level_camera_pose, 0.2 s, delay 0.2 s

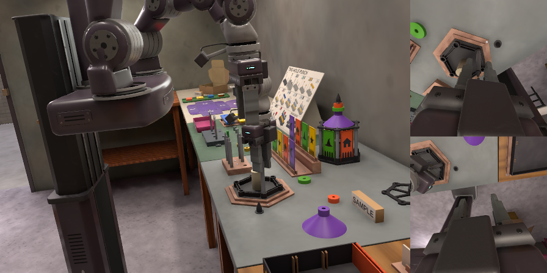R 74 179 759, 0 100 0, 15 0 -99, 52. L 119 364 933, 0 100 0, -72 0 -69, 28. Base. Camera 475, -3 27 96, 99 11 0
R519545440500600500515500401052 L530591483500600500428500431028 B500500500

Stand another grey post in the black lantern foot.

L531574487500600500426500432028
